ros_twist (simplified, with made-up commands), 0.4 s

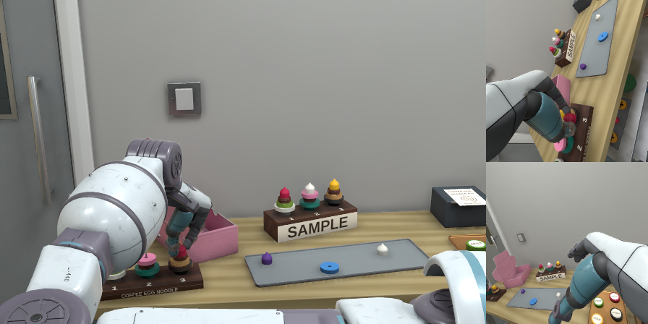R 633 -31 310, 7 78 -62, 94 15 29, 119, tips 21 -14 152, 30 130 154, 6 130 155. L 597 636 114, 15 27 -95, -87 48 0, 10, tips 22 -35 153, 24 -76 155, 9 -55 86. Base. Camera -534 402 660, 95 9 -31, 8 -100 -2

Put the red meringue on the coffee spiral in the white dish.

right_twist: {linear: {x: 0.000, y: 0.000, z: 0.000}, angular: {x: 0.00, y: 0.00, z: 0.00}}
right_gripper: {position: 0.119}
right_thumb: {thumb_x: 0.000, thumb_y: 0.000, thumb_z: 0.000}
right_index: {index_x: 0.000, index_y: 0.000, index_z: 0.000}
right_middle: {middle_x: 0.000, middle_y: 0.000, middle_z: 0.000}
left_twist: {linear: {x: 0.021, y: 0.232, z: 0.002}, angular: {x: 0.00, y: -0.01, z: 0.22}}
left_gripper: {position: 0.000}
left_thumb: {thumb_x: 0.000, thumb_y: 0.000, thumb_z: 0.000}
left_index: {index_x: 0.000, index_y: 0.000, index_z: 0.000}
left_middle: {middle_x: 0.000, middle_y: 0.000, middle_z: 0.000}
cmd_vel: {linear: {x: 0.000, y: 0.000}, angular: {z: 0.000}}
